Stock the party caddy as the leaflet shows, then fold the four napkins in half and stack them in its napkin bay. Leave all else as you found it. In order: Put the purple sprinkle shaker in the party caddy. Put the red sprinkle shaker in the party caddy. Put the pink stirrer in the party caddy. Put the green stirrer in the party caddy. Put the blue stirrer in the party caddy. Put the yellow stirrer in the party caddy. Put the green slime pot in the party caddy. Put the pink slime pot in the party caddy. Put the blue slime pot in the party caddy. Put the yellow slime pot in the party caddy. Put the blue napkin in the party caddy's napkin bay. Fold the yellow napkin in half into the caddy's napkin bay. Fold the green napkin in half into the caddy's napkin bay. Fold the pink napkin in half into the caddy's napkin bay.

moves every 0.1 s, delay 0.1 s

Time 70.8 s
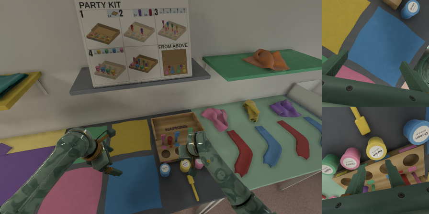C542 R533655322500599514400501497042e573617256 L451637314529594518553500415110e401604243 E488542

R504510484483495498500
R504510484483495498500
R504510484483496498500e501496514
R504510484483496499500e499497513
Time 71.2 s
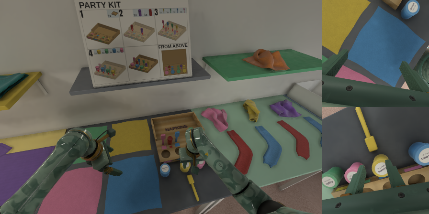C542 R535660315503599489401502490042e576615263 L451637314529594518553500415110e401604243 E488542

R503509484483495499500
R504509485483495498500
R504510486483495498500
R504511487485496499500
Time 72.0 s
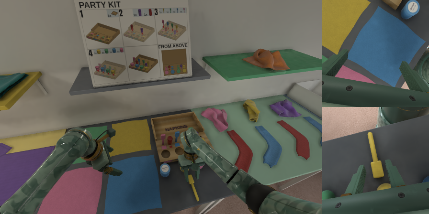C542 R537672306509589455402500480042e571613270 L451637314529594518553500415110e401604243 E488542

R500514501e486504494
R500509500e490503495
R500505500
hold
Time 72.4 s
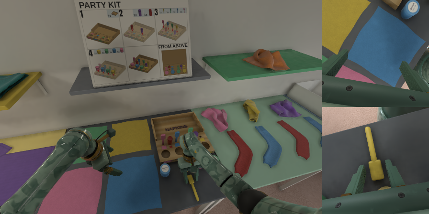C542 R537677306509589456402500480042e567615268 L451637314529594518553500415110e401604243 E488542

R500499500500500500500
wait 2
R500500499500500500472
hold
R500500500
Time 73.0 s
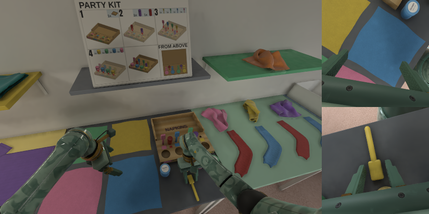C542 R537677306509589456402500480025e567615268 L451637314529594518553500415110e401604243 E488542

hold
hold
hold
R500489500
R501478500
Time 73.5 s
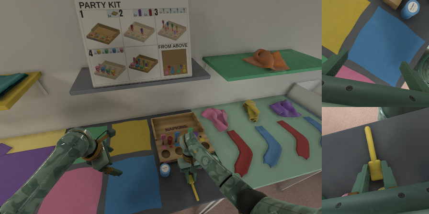C542 R537675306509589456402500480025e568614268 L451637314529594518553500415110e401604243 E488542

R502474502501500500500
R503475504503501500500
R505479508508504500500
R508484512512507500500
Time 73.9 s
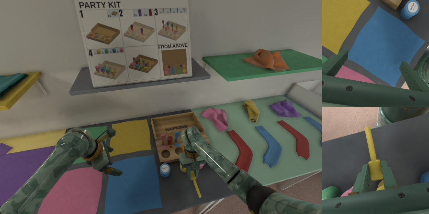C542 R538664308508592462402501482025e575613269 L451637314529594518553500415110e401604243 E488542

R510487514514508500500
R511488516516507500500
R511489516516507499500
R510488516515507499500
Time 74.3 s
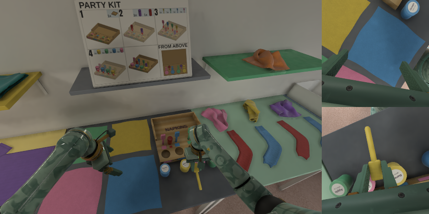C542 R543659315505598483400504495025e577615262 L451637314529594518553500415110e401604243 E488542

R510488516515507499500
R511488516516507499500
R511487516516507499500
R511487516516508499500
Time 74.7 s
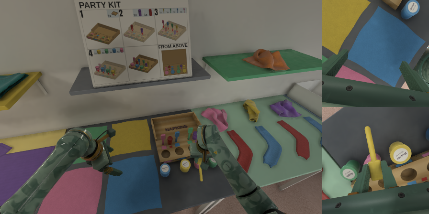C542 R548653322505600507400505507025e575617255 L451637314529594518553500415110e401604243 E488542

R511487515516508500500e493504484
R512487516516507500500e493504485
R512487516516507499500e489504485
R511487516515507499500
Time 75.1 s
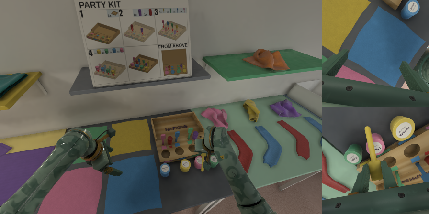C542 R553648330508595529402502520025e571618248 L451637314529594518553500415110e401604243 E488542

R510488518516505499500
R509492519516502499500
R507495523516498499500
R506497525516494498500
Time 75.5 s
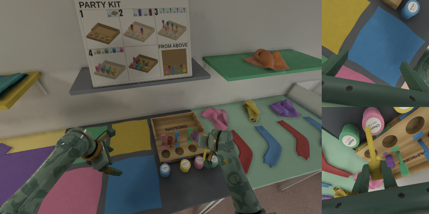C542 R557644339510586550403498523025e566619244 L451637314529594518553500415110e401604243 E488542

R505498526516492498500
R504499526516492499500
R503499525516492498500
R503499525516492498500
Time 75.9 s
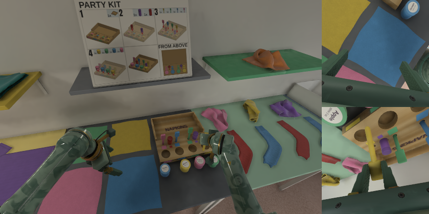C542 R560643350506571570401497511025e566619242 L451637314529594518553500415110e401604243 E488542

R504498526517492498500e513498500
R504498526517493499500e543492507
R503500523516492499500e553488512
R503503520514492499500e539489512
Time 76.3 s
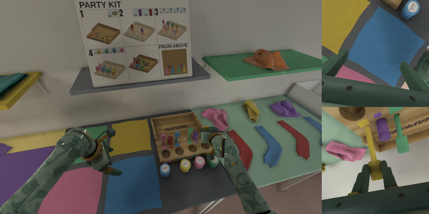C542 R562643362500551586400499500025e580617244 L451637314529594518553500415110e401604243 E488542

R501507515508495500500e520492512
R500510510e511495511
R500511506e505497509
R500510503e502499506
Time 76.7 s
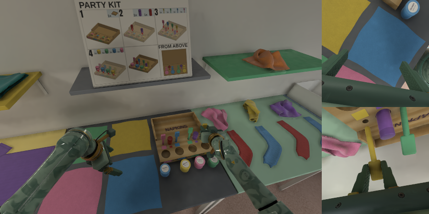C542 R562647367496545589400499496025e586614249 L451637314529594518553500415110e401604243 E488542

R500506501
hold
hold
R501502501
R501504502e503498504
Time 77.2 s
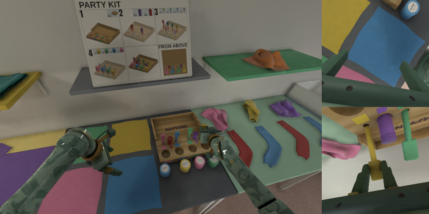C542 R562648367496545589400499496025e586614250 L451637314529594518553500415110e401604243 E488542

R500505501e504498504
R500505500e503498503
R500505500e503499502
R500505500e502499502
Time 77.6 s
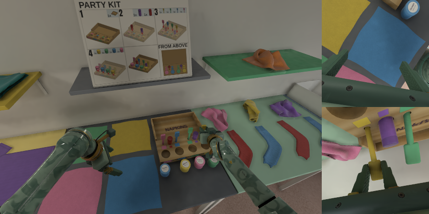C542 R562651368496545589400499496025e587614251 L451637314529594518553500415110e401604243 E488542

hold
hold
hold
R500503499
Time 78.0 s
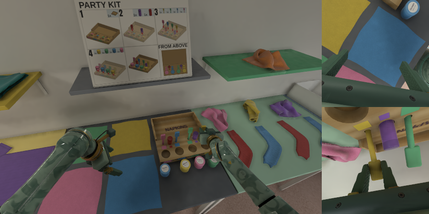C542 R562652368496545589400499496025e588613252 L451637314529594518553500415110e401604243 E488542

R500506499e501499501
R500507500e502499502
R500506500e501499502
hold
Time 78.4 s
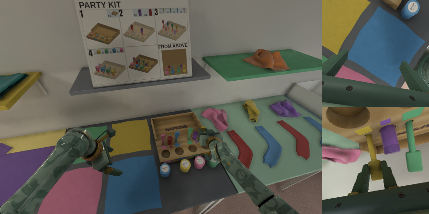C542 R562655368496545589400499496025e588613252 L451637314529594518553500415110e401604243 E488542

hold
hold
R500501500499500500517
hold
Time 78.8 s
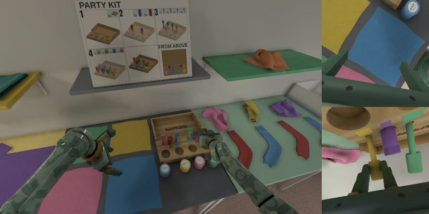C542 R562655368496545589400499496041e588613252 L451637314529594518553500415110e401604243 E488542

R500500500
hold
hold
hold
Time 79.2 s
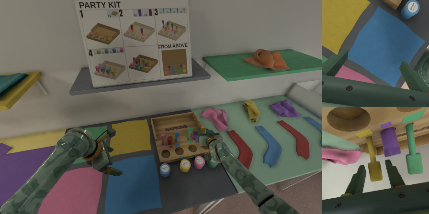C542 R562655368496546589400499496042e588613252 L451637314529594518553500415110e401604243 E488542

hold
hold
hold
hold
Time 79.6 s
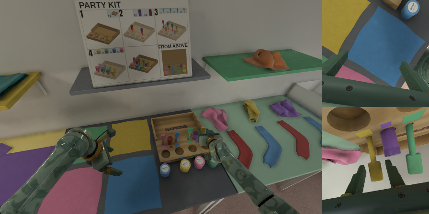C542 R562655368496546589400499496042e588613252 L451637314529594518553500415110e401604243 E488542

hold
R501496490e508498492
R502493479e515496484
R502493474500501501500e514496479
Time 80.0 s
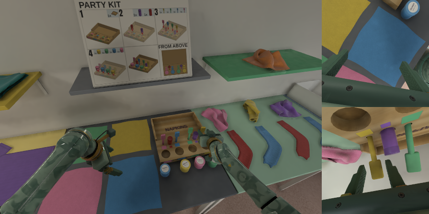C542 R563654363496546589400499496042e591612249 L451637314529594518553500415110e401604243 E488542

R502493475499503503503e508498479
R502495482496507506500e500501485
R502497488493511509500e494503493
R501499491492513510500e492504497
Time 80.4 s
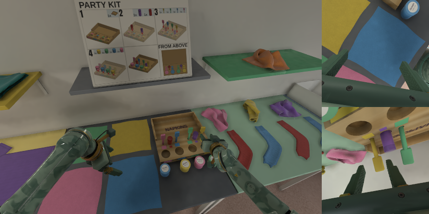C542 R563651355501551586401491506045e592612242 L451637314529594518553500415110e401604243 E488542

R502498491492514510503
R502498491492513510500
R501498491492513511500
R501498491493513510500
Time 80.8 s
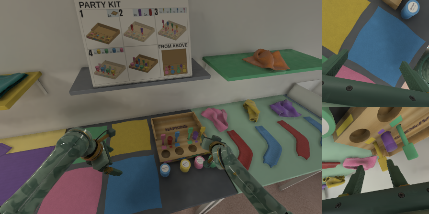C542 R564651351508562578407477528048e589614241 L451637314529594518553500415110e401604243 E488542

R501498490493513510504
R501498490492513510500
R501498490492513510500
R502499491492513510500
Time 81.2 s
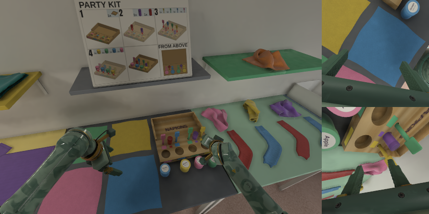C542 R564650346513572569419468549052e585615242 L451637314529594518553500415110e401604243 E488542

R501499490492513511503
R502500490492513510500
R502500491493514510500
R502501493495515509500
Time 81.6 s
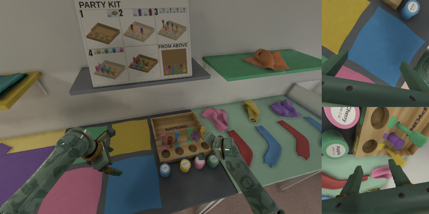C542 R565650342513581557437462568055e581616243 L451637314529594518553500415110e401604243 E488542

R502501495496516507500
R502501496497517506500e489502506
R502501496497517506503
R502501495497517506500
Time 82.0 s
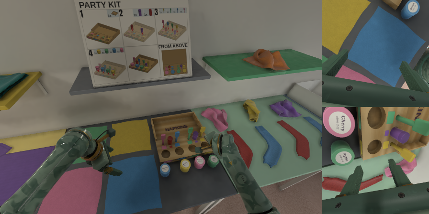C542 R566651340518585549460461583058e576618245 L451637314529594518552500415110e401604243 E488542

R503501496497517506500
R502501496497516506500
R502502495497516506500
R502502495498517507500
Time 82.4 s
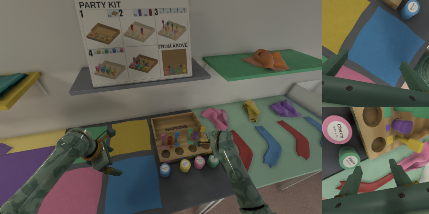C542 R567651338521589540487462592058e570619247 L451637314529594518553500415110e401604243 E488542

R502501496498517507500e491501506
R502501496497517506500e493500508
R502502496497517506503e492500508
R501502496497517506500e492500506
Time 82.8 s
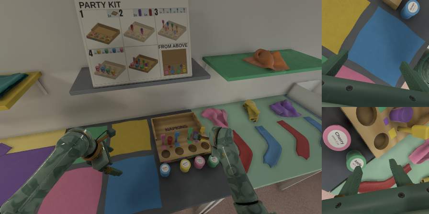C542 R567652336521593531515465593061e566619250 L451637314529594518553500415110e401604243 E488542

R501502495497517506500
R502502495497516507500
R502502495497516507500
R501502496497517506500
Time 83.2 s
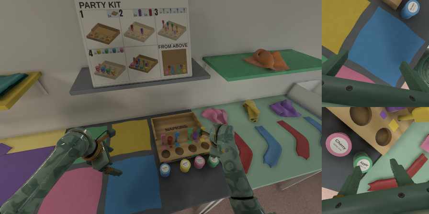C542 R568653334518596522542473587061e563619252 L451637314529594518553500415110e401604243 E488542

R501502496498517506500
R501502496498517506500e496500506
R501502496497517507503
R501502496497517507500
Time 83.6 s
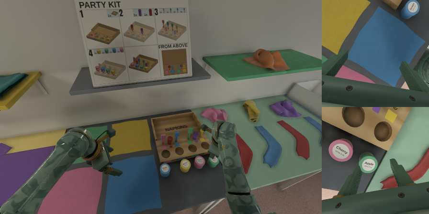C542 R568654333513598514565481573064e560618255 L451637314529594518553500415110e401604243 E488542

R500502496497517507500
R500502496497517506500
R500502497498516506500
R500502497498516506500e497498505
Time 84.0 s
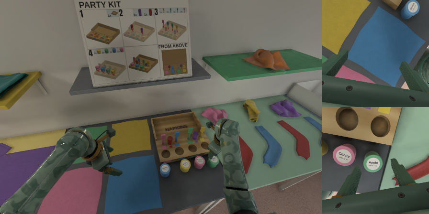C542 R568655331506600508583491554064e557618257 L451637314529594518553500415110e401604243 E488542

R500503497497517506500
R503507495497517505500
R503512494497517503500
R503515494497515501500
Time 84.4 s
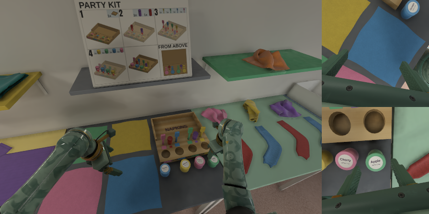C542 R569659329499600502595500530064e553618259 L451637314529594518553500415110e401604243 E488542

R503514496498511500500
R501509498499506500500
hold
hold
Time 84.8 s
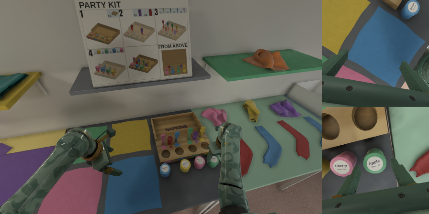C542 R570663328499600500598501520064e551617259 L451637314529594518553500415110e401604243 E488542

hold
hold
R500504500
R500509500
R499512500
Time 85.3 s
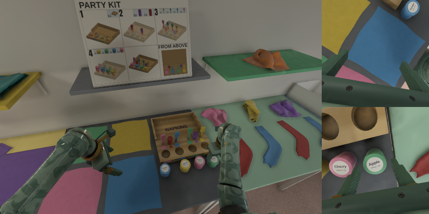C542 R570665328499600500598501520064e550617259 L451637314529594518553500415110e401604243 E488542

R499512500
R500511500e499501499
R500509500e500501499
R500505500e500500499
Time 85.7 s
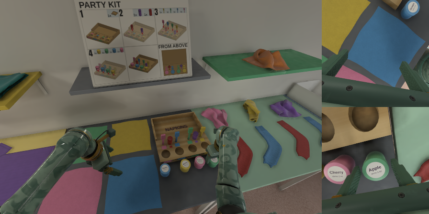C542 R569670328499600500598501520064e549617259 L451637314529594518553500415110e401604243 E488542

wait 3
R500499499500500500476
hold
R500500500
hold
